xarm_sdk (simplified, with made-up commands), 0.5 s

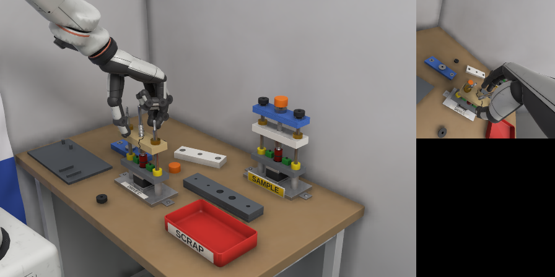R 548 99 176, -2 -11 -99, 99 -12 -1, 58, tips 21 27 177, 33 106 178, 9 106 178, -14 57 94, -30 56 84. Base. Camera -166 -754 651, 67 61 -42, 66 -75 -1
arm.set_servo_cartesian([547.8, 99.2, 176.0, -179.4, 6.2, 83.3])
arm.set_gripper_position(361)
arm.move_thumb(20.9, 26.8, 176.9)
arm.move_index(33.4, 105.9, 178.3)
arm.move_middle(8.8, 106.1, 177.8)
arm.move_ring(-14.1, 56.7, 93.7)
arm.move_little(-29.9, 55.7, 84.2)
base.move(0.0, 0.0, 0.0)

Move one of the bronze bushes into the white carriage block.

arm.set_servo_cartesian([547.7, 99.1, 152.9, -179.9, 8.0, 83.3])
arm.move_thumb(21.0, 26.2, 176.9)
arm.move_index(34.1, 106.7, 178.3)
arm.move_middle(8.8, 106.3, 177.8)
arm.move_ring(-14.1, 56.8, 93.8)
arm.move_little(-30.3, 55.7, 83.4)
base.move(-0.1, 0.0, 0.0)
